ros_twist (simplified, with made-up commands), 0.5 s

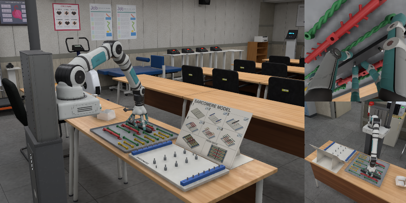R 601 303 740, 1 0 -100, 100 9 1, 32, tips 0 -24 146, 111 -36 131, 14 20 147, -14 19 146, -112 -36 129. Base. Camera -332 -1441 1404, 50 83 -24, 86 -51 -1

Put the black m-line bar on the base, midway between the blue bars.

twist: {linear: {x: 0.000, y: 0.000, z: 0.000}, angular: {x: 0.00, y: 0.00, z: 0.00}}
gripper: {position: 0.019}
thumb: {thumb_x: 0.000, thumb_y: 0.013, thumb_z: 0.002}
index: {index_x: -0.003, index_y: 0.000, index_z: 0.003}
middle: {middle_x: -0.007, middle_y: -0.012, middle_z: 0.000}
ring: {ring_x: 0.009, ring_y: -0.012, ring_z: 0.001}
little: {little_x: 0.000, little_y: 0.000, little_z: 0.000}
cmd_vel: {linear: {x: 0.000, y: 0.000}, angular: {z: 0.000}}
